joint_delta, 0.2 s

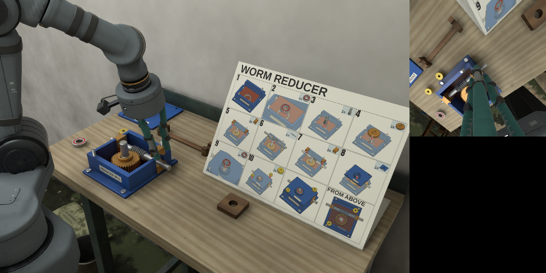R joints -44 74 -2 126 -5 53 -50, 446 -9 81, 23 0 -97, 0 -100 0, 28. Torso joints 653. Camera -104 -605 629, 65 53 -54, 62 -78 -1

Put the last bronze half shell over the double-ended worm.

R499502508512510476502489
